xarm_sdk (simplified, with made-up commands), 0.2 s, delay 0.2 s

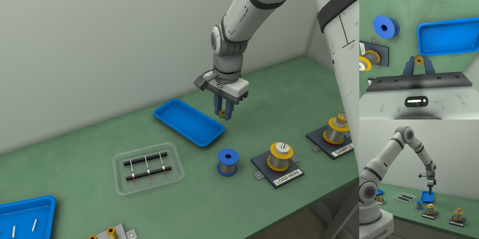R 641 -46 100, 1 0 -100, 87 50 1, 25. Base. Camera 113 195 608, 72 -16 -68, -26 -96 -5
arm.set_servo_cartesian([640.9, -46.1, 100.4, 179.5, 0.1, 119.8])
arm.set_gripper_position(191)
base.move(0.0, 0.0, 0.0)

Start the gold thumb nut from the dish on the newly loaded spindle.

arm.set_servo_cartesian([559.4, -100.6, 130.3, 179.9, 0.0, 133.6])
arm.set_gripper_position(131)
base.move(0.2, 0.0, 0.0)
